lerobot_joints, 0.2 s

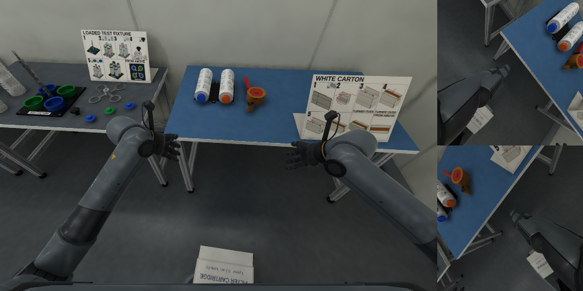R joints -6 58 -13 131 58 -62 127, 491 -195 993, 25 88 -40, 34 -47 -82, 28, tips 58 103 74, 33 143 96, 6 153 101, -22 142 100. L joints 6 29 -18 124 44 -82 117, 515 96 993, 12 -91 -41, -40 -42 82, 28, tips 58 -103 74, 33 -142 97, 6 -153 102, -22 -144 97. Torso joints 745. Base. Head 0 52. Camera 126 0 1493, 62 0 -78, 0 -100 0
{"right_j1.pos": -6.0, "right_j2.pos": 57.8, "right_j3.pos": -12.9, "right_j4.pos": 131.4, "right_j5.pos": 58.4, "right_j6.pos": -62.3, "right_j7.pos": 127.0, "right_grip.pos": 30, "right_thumb_x.pos": 58.2, "right_thumb_y.pos": 103.1, "right_thumb_z.pos": 73.6, "right_index_x.pos": 33.3, "right_index_y.pos": 142.8, "right_index_z.pos": 96.1, "right_middle_x.pos": 5.6, "right_middle_y.pos": 153.2, "right_middle_z.pos": 101.3, "right_ring_x.pos": -21.6, "right_ring_y.pos": 141.7, "right_ring_z.pos": 100.4, "left_j1.pos": 5.7, "left_j2.pos": 28.8, "left_j3.pos": -18.2, "left_j4.pos": 124.3, "left_j5.pos": 44.0, "left_j6.pos": -82.4, "left_j7.pos": 117.2, "left_grip.pos": 29, "left_thumb_x.pos": 58.4, "left_thumb_y.pos": -103.2, "left_thumb_z.pos": 74.0, "left_index_x.pos": 33.3, "left_index_y.pos": -142.4, "left_index_z.pos": 96.7, "left_middle_x.pos": 5.6, "left_middle_y.pos": -152.9, "left_middle_z.pos": 101.7, "left_ring_x.pos": -21.8, "left_ring_y.pos": -144.0, "left_ring_z.pos": 97.3, "t1.pos": 744.5, "forward.pos": 0.0, "left.pos": 0.0, "turn_left.pos": 0.0, "pan.pos": 0.1, "tilt.pos": 51.7}

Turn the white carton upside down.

{"right_j1.pos": -6.0, "right_j2.pos": 57.8, "right_j3.pos": -12.7, "right_j4.pos": 131.6, "right_j5.pos": 58.5, "right_j6.pos": -62.5, "right_j7.pos": 127.1, "right_grip.pos": 30, "right_thumb_x.pos": 58.5, "right_thumb_y.pos": 102.9, "right_thumb_z.pos": 73.6, "right_index_x.pos": 33.6, "right_index_y.pos": 143.0, "right_index_z.pos": 96.0, "right_middle_x.pos": 5.6, "right_middle_y.pos": 152.4, "right_middle_z.pos": 101.6, "right_ring_x.pos": -21.8, "right_ring_y.pos": 144.5, "right_ring_z.pos": 96.4, "left_j1.pos": 5.8, "left_j2.pos": 28.8, "left_j3.pos": -18.2, "left_j4.pos": 124.4, "left_j5.pos": 44.1, "left_j6.pos": -82.6, "left_j7.pos": 117.4, "left_grip.pos": 28, "left_thumb_x.pos": 58.1, "left_thumb_y.pos": -103.1, "left_thumb_z.pos": 74.2, "left_index_x.pos": 33.0, "left_index_y.pos": -141.7, "left_index_z.pos": 97.0, "left_middle_x.pos": 5.6, "left_middle_y.pos": -152.6, "left_middle_z.pos": 102.0, "left_ring_x.pos": -21.4, "left_ring_y.pos": -143.6, "left_ring_z.pos": 97.8, "t1.pos": 719.2, "forward.pos": -0.1, "left.pos": 0.0, "turn_left.pos": 0.0, "pan.pos": 0.1, "tilt.pos": 51.8}
